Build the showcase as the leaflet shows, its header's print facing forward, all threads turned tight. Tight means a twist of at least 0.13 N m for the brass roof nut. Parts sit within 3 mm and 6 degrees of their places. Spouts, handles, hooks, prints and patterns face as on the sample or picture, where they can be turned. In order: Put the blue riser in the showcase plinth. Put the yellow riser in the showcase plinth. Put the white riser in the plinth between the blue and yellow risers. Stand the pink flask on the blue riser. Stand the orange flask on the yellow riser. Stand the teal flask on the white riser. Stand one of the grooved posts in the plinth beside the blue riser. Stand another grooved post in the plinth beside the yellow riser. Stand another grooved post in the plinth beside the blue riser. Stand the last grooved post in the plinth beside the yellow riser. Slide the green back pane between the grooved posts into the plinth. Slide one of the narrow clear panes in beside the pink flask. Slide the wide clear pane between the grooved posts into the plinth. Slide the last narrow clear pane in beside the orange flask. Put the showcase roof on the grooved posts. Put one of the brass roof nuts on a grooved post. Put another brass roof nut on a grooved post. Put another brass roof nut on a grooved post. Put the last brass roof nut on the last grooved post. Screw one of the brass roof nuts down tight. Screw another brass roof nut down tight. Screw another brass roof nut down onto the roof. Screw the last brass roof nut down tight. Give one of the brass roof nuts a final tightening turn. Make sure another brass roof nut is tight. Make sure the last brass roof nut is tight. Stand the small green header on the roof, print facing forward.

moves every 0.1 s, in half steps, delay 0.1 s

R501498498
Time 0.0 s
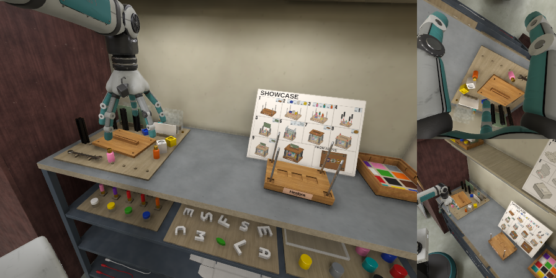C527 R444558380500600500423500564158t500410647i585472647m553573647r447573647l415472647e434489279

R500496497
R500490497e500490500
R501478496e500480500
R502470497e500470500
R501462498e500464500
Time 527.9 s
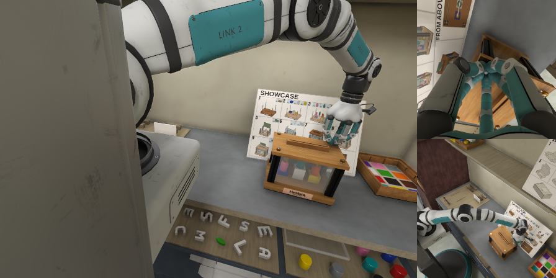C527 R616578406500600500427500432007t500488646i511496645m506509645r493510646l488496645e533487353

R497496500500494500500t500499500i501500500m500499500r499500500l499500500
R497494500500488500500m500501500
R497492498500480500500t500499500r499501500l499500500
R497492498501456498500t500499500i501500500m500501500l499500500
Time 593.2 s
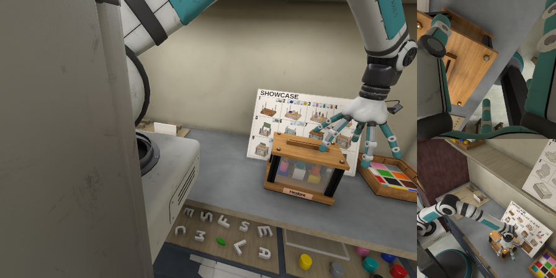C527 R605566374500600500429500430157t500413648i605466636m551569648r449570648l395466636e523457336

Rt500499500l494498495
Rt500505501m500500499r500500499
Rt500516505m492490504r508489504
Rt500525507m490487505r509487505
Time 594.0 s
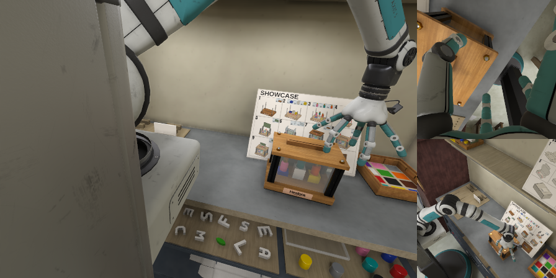C527 R605566374500600500429500430113t500444654i613464629m540556652r459556652l387463629e523457336

Rt500516498m491487501r510487501
Rt500511497m491487500r509487500
Rt500509496m491487499r509487499
Rt500509495m491487498r509487498
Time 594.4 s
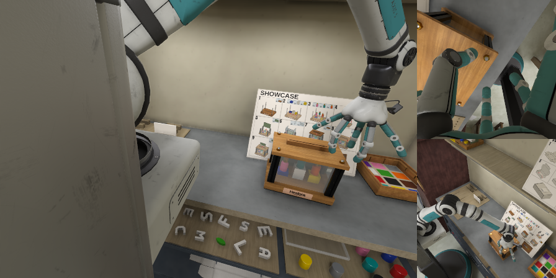C527 R605566374500600500429500430073t500465651i613464629m529540653r471540653l387463629e523457336

Rm491487497r509487497
Rm492489497r508489497
R497494498t500490498m502502494r499502494
R496484499500494500500t500488494m503504491r497504491
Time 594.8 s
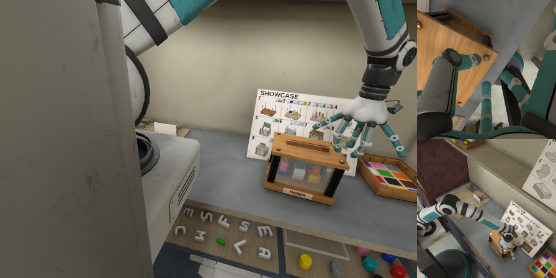C527 R605566374500600500429500430045t500473647i613464629m519526650r481526649l387463629e523457336

R496476499500482500500t500494490m502503488r498503488
R494482501500452500500t500503487m498497487r502497487
R493496500500424500500t500508491m495494491r505494491
R493504500500412500500t500508496m494492496r506492496
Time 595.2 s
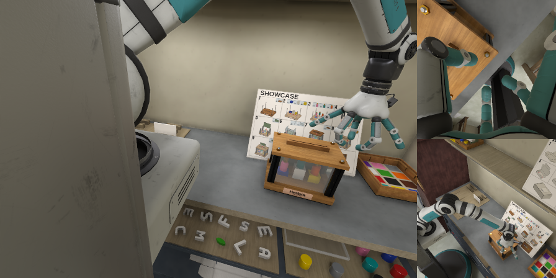C527 R605563375500600500449500414050t500467635i613464629m520527635r481527635l387463629e521455336

R493506500500408500500t500506499m495493499r505493499
R493504500500408500500m498497500r502496500
R494500498500408500500t500503500m498498500r502497500
R497496498500408500500t500494501i500500501m498498499r501498499
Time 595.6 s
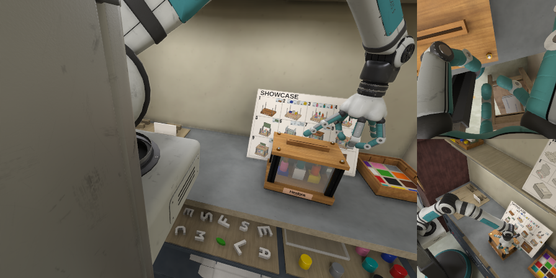C527 R604565375500600500516500401034t500474633i613464629m515520633r485520633l387463629e521455336

R500492497500410500500t500503496i497501503m495494496r505494496l504501503
R502490497502410501500t500502499i500500501m499499499r501499499l500501500
R502492497502408501500t500508497i497501503m498497498r502497498l503501502
R501496496500408500500t500508497i494502505m498497498r502497498l505502504
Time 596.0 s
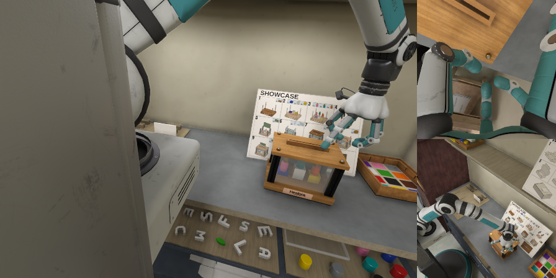C527 R604564375500600500569500427027t500475631i612464630m512516631r488516631l389464631e521455336

R500498497500408500500t500500502i501500499m502502502r498502502l498499499
R500502497500408500500l497499498
R500504497500410500500t500496503i508497493l496499497
R498506499500410500500i504498496r499502501
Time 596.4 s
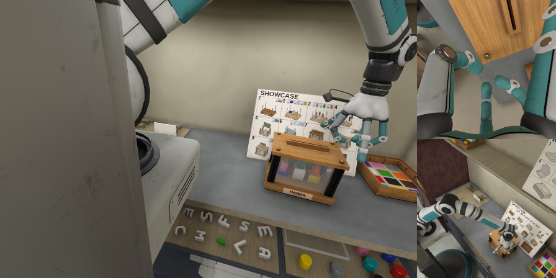C527 R605564374500600500600500497028t500477632i610465632m513518632r487517632l388464630e522456336

R498506499501408498500
R498508499501408498500
R497508498500408500500
R497510498500408500500
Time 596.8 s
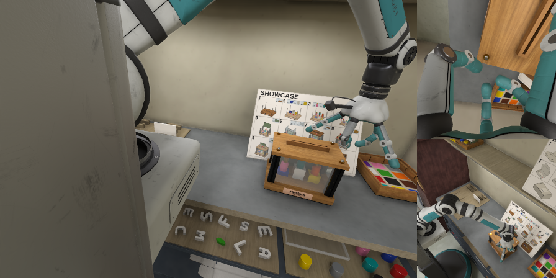C527 R605566374500600500579500561030t500477633i613463629m514519633r487518633l387464629e522456336

R498510499500410500500
R498510499500410500500
R498510499500408500500
R497512498500408500500
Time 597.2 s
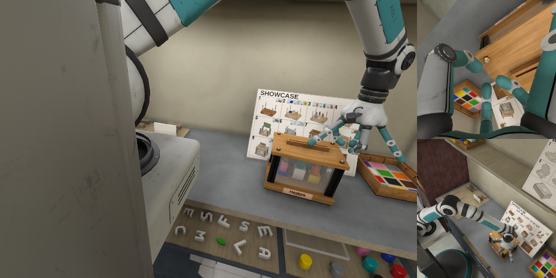C527 R605569374500600500522500598030t500477633i613463629m514519633r487518633l387464629e523458337

R497516498501408498500
R498520499501410498500
R498524499500416500500
R498528499500446500500
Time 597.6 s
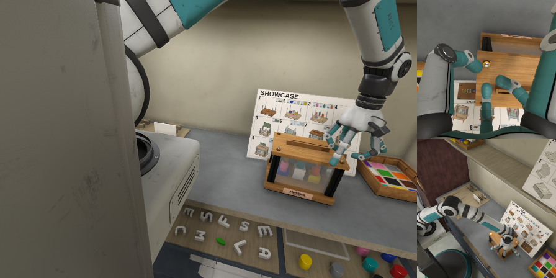C527 R605573374500600500455500590030t500477633i613463629m514519633r487518633l387464629e524459337

R496528499500478500500
R496516499
R497504498
hold
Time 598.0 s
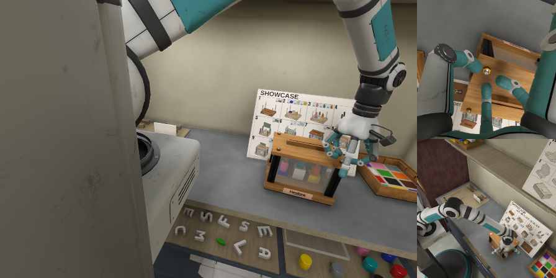C527 R605578375499600500441500580030t500477633i613463629m514519633r487518633l387464629e526462338

hold
R498504499501494498500t500502500m499498500r501499500
R498510499501488498500t500505500m497496500r503496500
R497512498500486500500t500505500m497496500
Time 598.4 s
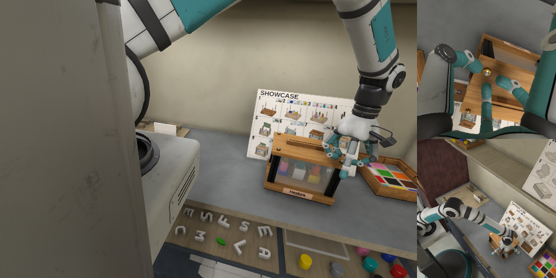C527 R605579374500600500439500579029t500477633i613463629m513518633r487518633l387464629e526462338

R497510498498488499500t500505500m497496500r503496500
R498506499498492499500t500505500m497496500r503496500
R497500500t500505500m497496500r503496500
Rt500505500m497496500r503496500
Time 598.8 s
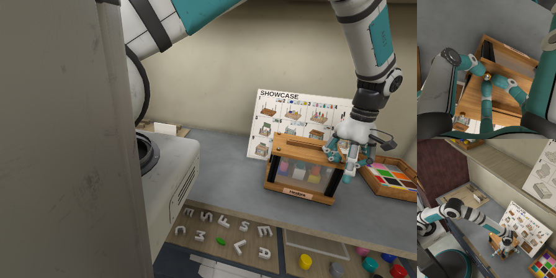C527 R605581374500600500432500574016t500484633i613463629m510513633r491513633l387464629e527463338

Rt500505500m497496500r503496500
Rt500499500m497496500r503496500
Rt500501499m499499499r500499499
Rt500507494i497501502m496495495r503495495l502500501
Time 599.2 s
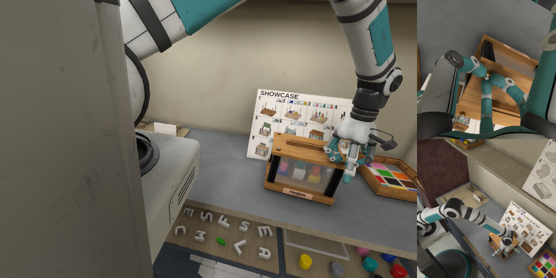C527 R605581374500600500432500574009t500486633i613463629m508510634r493510634l387464629e527463339

R498500496500504500500t500514489i494502505m493491490r507492490l504501504
R497498498500526500500t500517486i494502505m491488488r509489488l506502505
R497498498500552500500t500516487i494502505l506502505
R497498498500566500500i494502505l506502505
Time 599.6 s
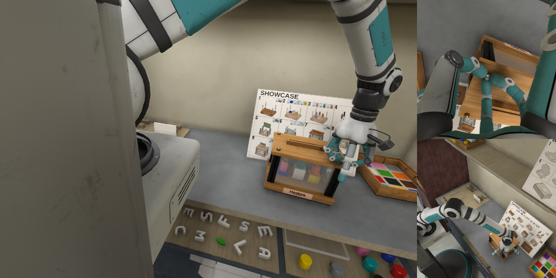C527 R605581374500600500443500582008t500488632i607465634m508509633r494510632l392465633e527463339

R497498498501572498500i494502505l506502505
R497498498501572498500i494502504r507487489l506502504
R497498498502568501500i494502504m488489487l506502504
R498500499502544501500i494502504r506486488l505502503
